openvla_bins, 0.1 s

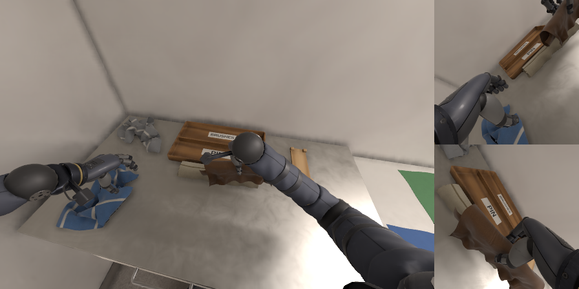R 74 70 598, 18 67 72, -15 -70 70, 24, tips 18 14 126, 17 54 126, 4 52 128, -13 49 121, -28 49 109. L -299 112 544, 7 57 82, -41 77 -50, 69, tips 15 -5 125, 21 -89 126, 4 -89 125, -13 -89 122, -27 -90 109. Base. Head -6 46. Camera 1481, 0 -70 -72

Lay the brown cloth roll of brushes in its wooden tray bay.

126 125 131 132 129 129 26 128 128 128 128 128 128 128 128 128 128 128 128 128 128 128 128 128 128 128 128 128 184 128 128 128 128 128 128 128 128 128 128 128 128 128 128 128 128 128 128 128 128
